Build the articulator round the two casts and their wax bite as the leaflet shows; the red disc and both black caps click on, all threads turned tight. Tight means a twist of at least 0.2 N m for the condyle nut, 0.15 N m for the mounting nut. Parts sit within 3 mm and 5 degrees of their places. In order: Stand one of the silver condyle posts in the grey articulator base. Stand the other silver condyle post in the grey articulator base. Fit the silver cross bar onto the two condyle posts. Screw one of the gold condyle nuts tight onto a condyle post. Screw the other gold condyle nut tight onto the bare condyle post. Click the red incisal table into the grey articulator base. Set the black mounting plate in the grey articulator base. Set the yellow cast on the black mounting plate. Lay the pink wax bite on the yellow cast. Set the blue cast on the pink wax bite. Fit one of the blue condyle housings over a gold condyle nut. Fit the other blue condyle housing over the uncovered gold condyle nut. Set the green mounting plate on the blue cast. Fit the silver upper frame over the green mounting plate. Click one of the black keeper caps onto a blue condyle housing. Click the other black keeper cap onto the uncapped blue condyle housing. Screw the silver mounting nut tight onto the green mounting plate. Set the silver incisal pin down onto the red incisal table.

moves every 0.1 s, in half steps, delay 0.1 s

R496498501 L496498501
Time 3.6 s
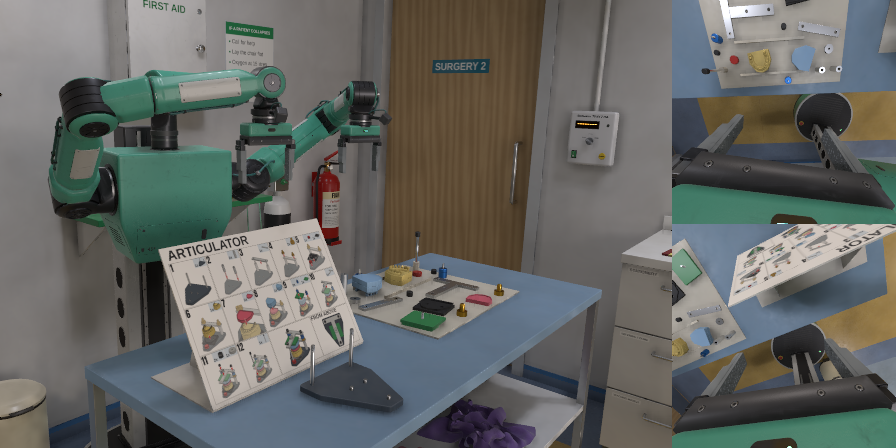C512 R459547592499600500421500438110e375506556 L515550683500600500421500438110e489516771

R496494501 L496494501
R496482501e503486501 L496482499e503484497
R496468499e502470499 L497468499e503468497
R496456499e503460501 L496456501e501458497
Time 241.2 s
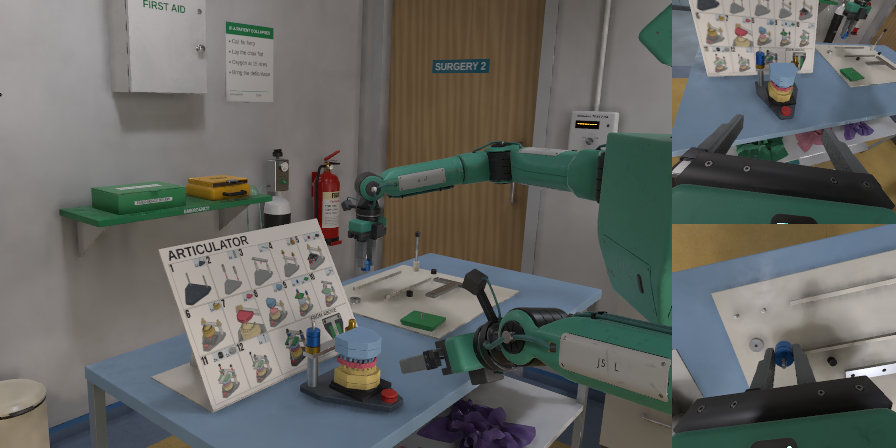C512 R521610643499600501564500577024e612538658 L541596467457550575587500550110e610552347

R505466393
R503466394e465488486
R500464394e458484479
R499464395e453488475
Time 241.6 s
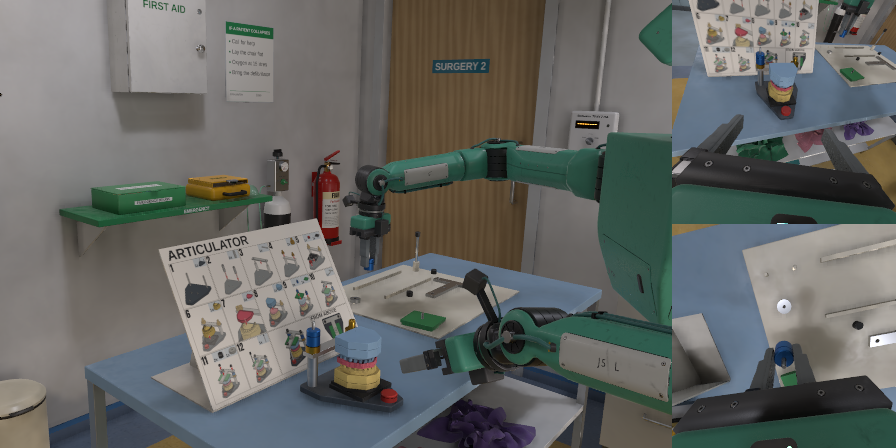C512 R522603620499600501564500577024e607536656 L541596467457550575587500550110e610551347

R498468394500502500500e450490472
R498472394e443490465
R495476393e438488458
R492482393
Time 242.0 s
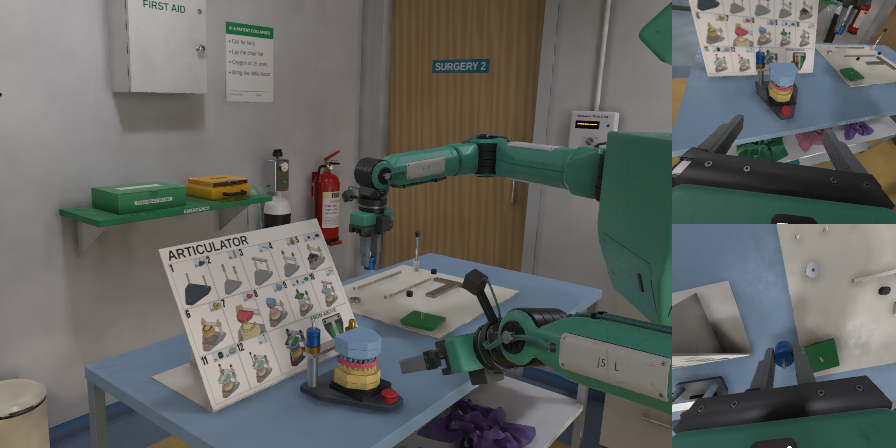C512 R521596596500600501565499576024e597533650 L541597466457550575587500550110e610551347

R489490392
R488496391
R486502392
R484504391
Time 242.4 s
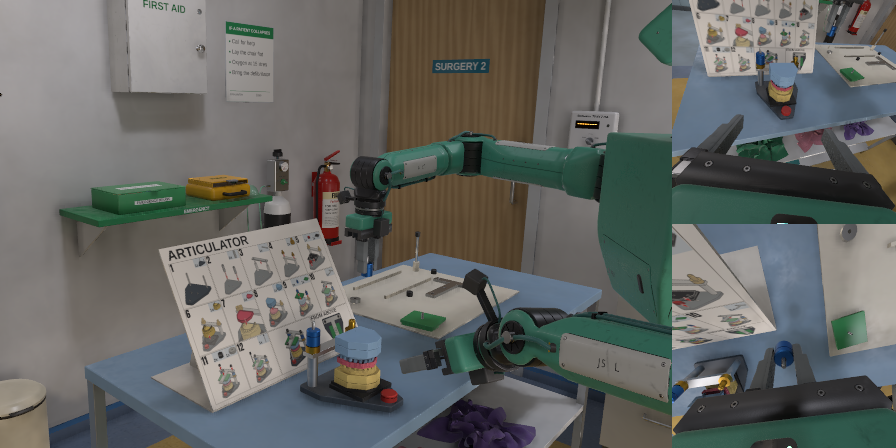C512 R519593575500600501565499576024e583532639 L541596466457550575587500550110e610552347

R482502392e436496425
R480502394
R481502398
R482506407
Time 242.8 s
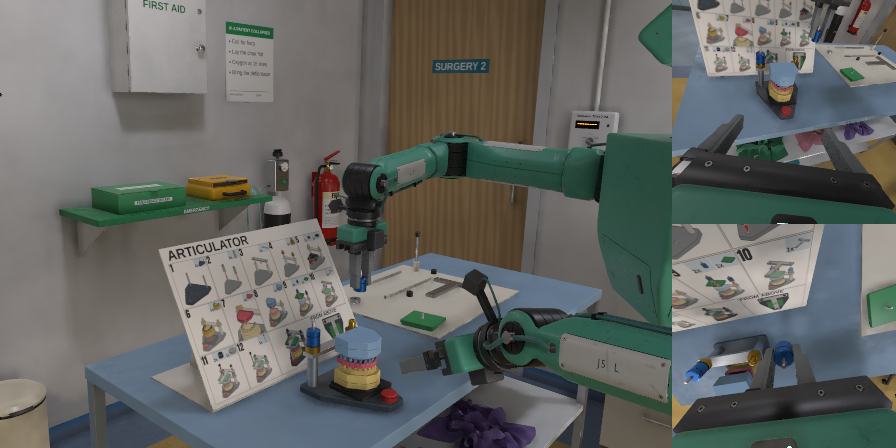C512 R514595548500600501565499576024e569532623 L541597466457550575587500550110e610552347

R486512432
R491518457
R499514481
hold
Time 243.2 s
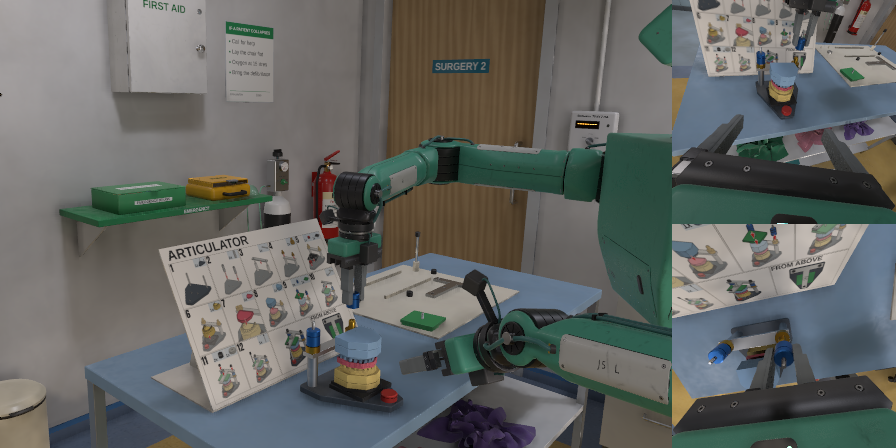C512 R510598532500600501565499576024e561534609 L541597466457550575587500550110e610552347

hold
hold
hold
hold
R501498504
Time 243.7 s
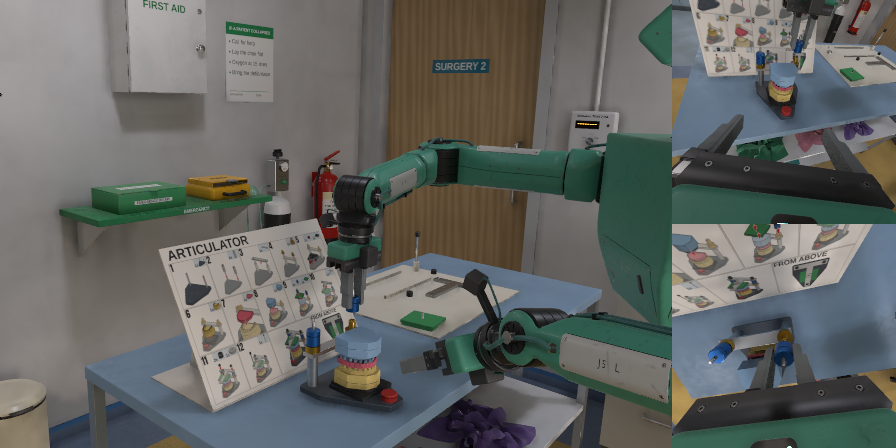C512 R510598531500600501565500576024e561534609 L541597466457550575587500550110e610552347

R502498506
hold
hold
hold
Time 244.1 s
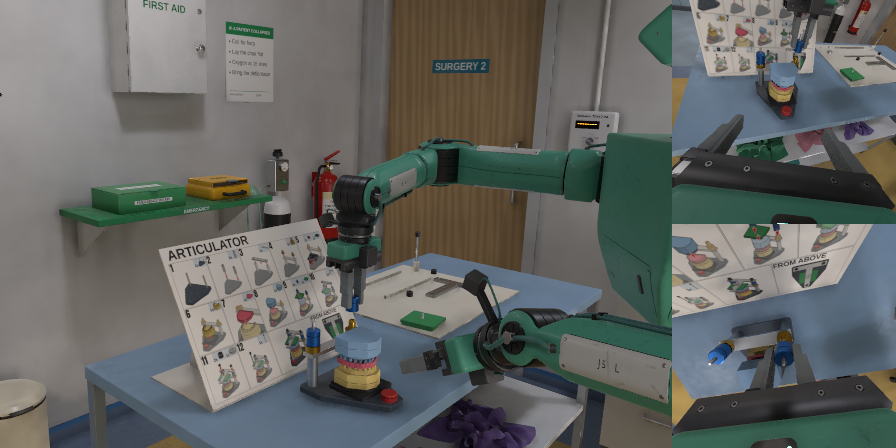C512 R510598532500600501565500576024e561534609 L541597466457550575587500550110e610552347

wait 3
R504510502
R504522502499500498500
R503524500
R503520500
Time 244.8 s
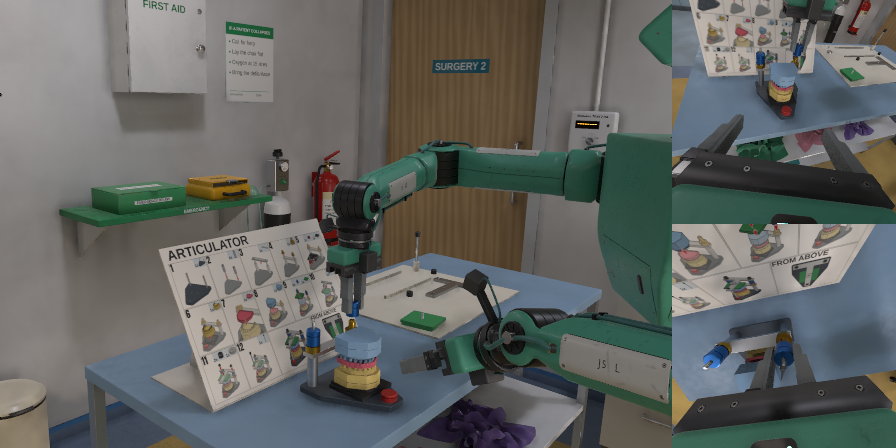C512 R510602532501600500565499576024e561536609 L541597466457550575587500550110e610552347

R504518502
R504516502
R501514502
R501514502
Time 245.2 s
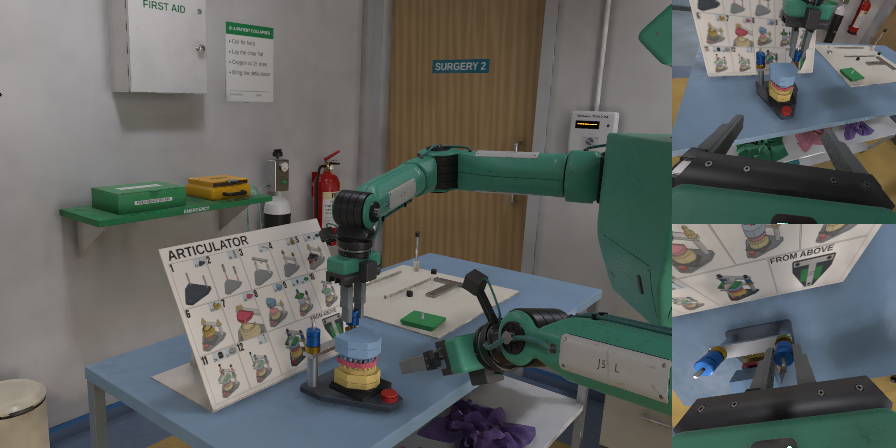C512 R511606532501600500565499576024e561538609 L541597466457550575587500550110e610552347

R501510502
hold
hold
R504500502500500500513
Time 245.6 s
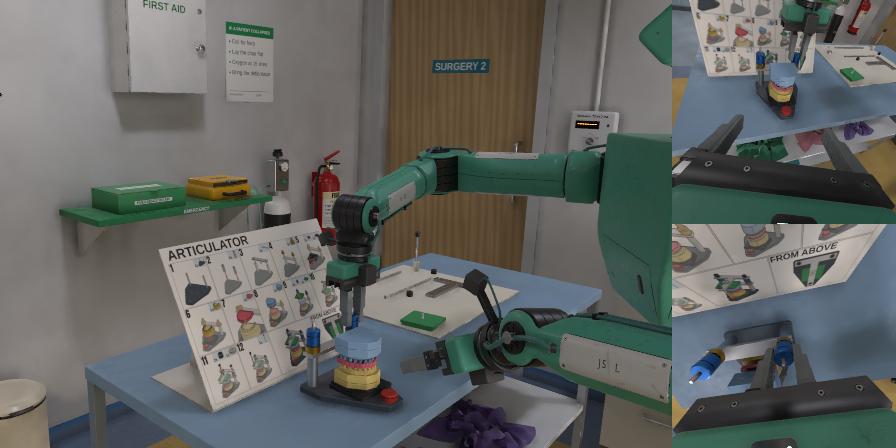C512 R510608532501600500565499576024e561539609 L541596466457550575587500550110e610552347

hold
hold
R501498502
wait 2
R503468500
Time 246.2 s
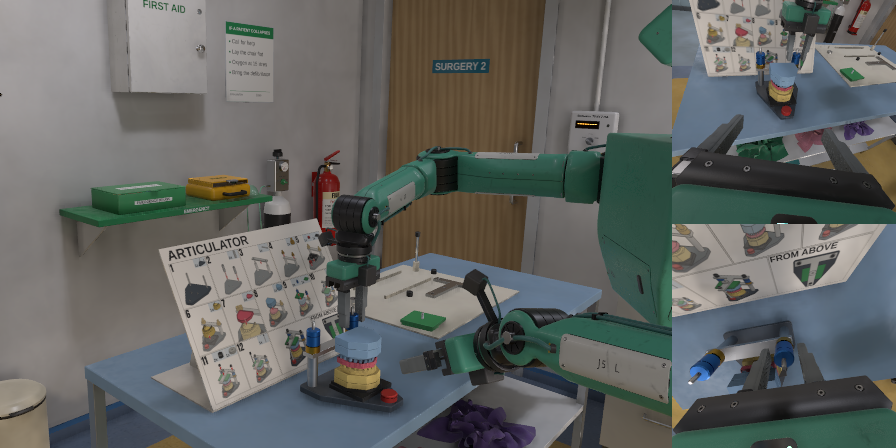C512 R510608532501600500565499576037e561539609 L541597466457550575587500550110e610552347

R505438504500502500540
R513432518498510501540
R523442533500518500540
R532466548500526500540
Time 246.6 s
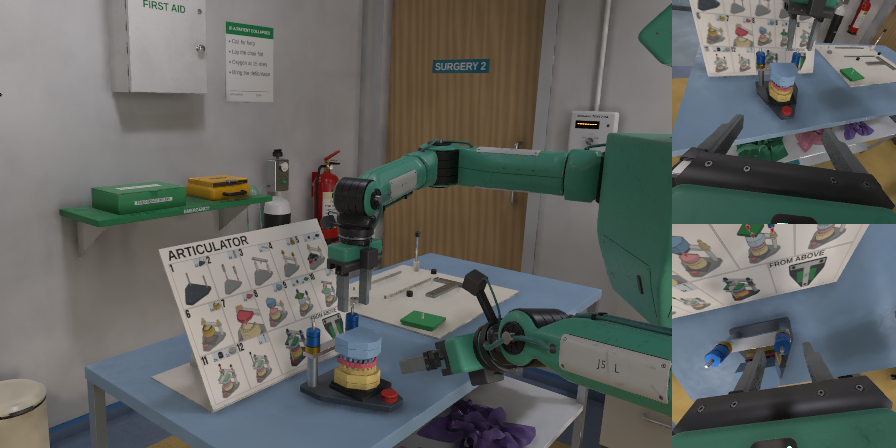C512 R511598533500600500567500574063e562535611 L541597466457550575587500550110e610552347

R539490558500534500523
R543502563500536500500e538498559
R544504562500536500500e538494554
R544508562500536500500
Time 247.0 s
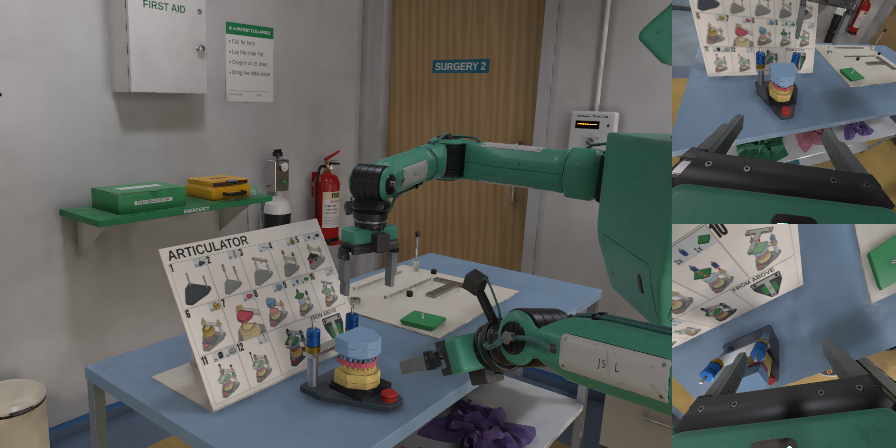C512 R518594543500600500581500559104e569532623 L541597466457550575587500550110e610551347

R541512561500536500500
R541514561500536500500
R544524562499536498500
R541526561499536498500
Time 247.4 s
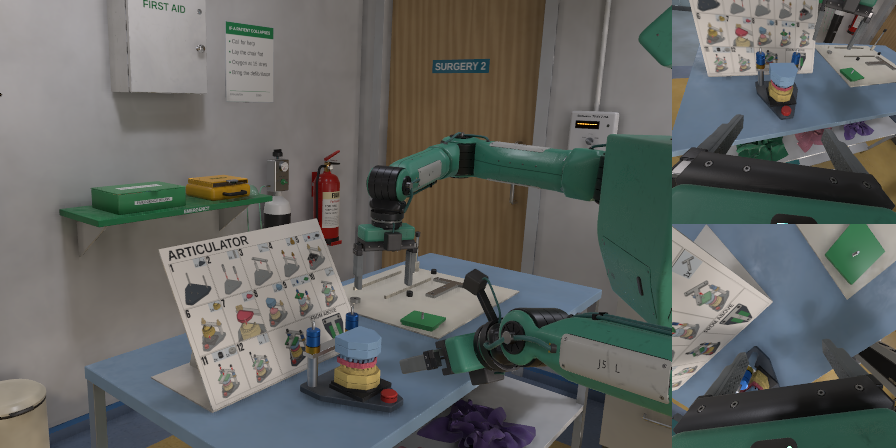C512 R527596557500600500594500534104e580533635 L541596466457550575587500550110e610552347

R543526563500536500500
R544528562500536500500
R543528560500538500500
R541526561500536500500e554504535
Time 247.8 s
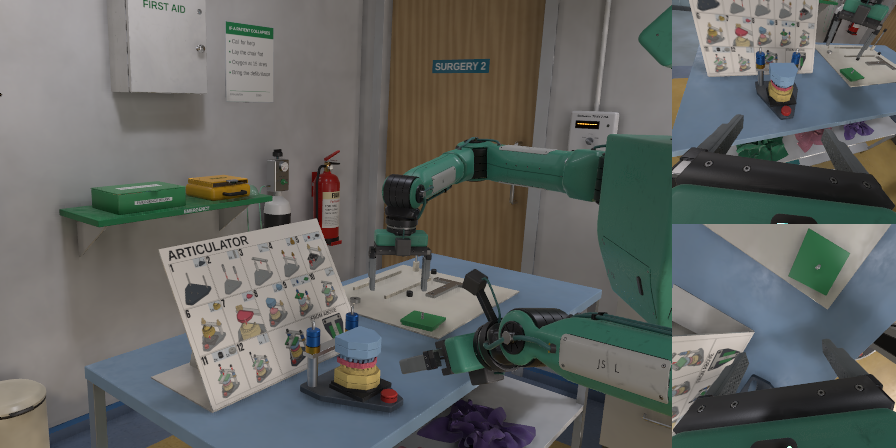C512 R537603572500600500600500503104e592536646 L541597466457550575587500550110e610552347

R541526561500536500500
R543528560500536500500
R544528562502536499500
R541526561500536500500
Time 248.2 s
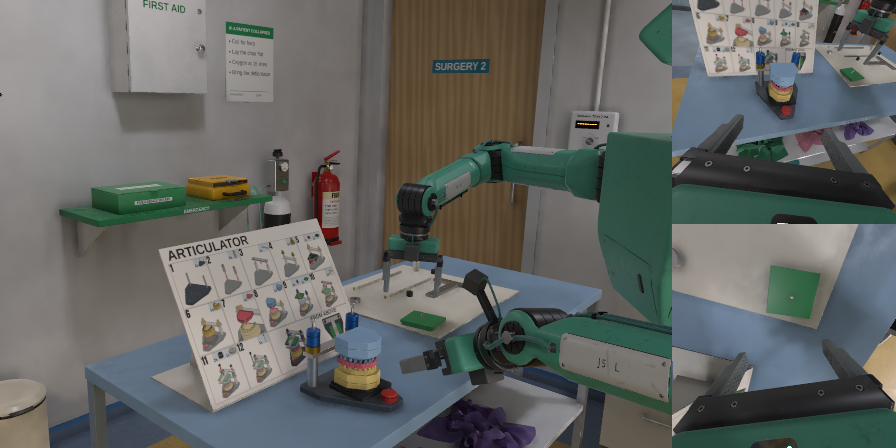C512 R547609585500600500597500475104e606538655 L541597466457550575587500550110e610551347

R541528557500534500500
R533532546500528500500
R521532529500518500500
R512520513500508500500
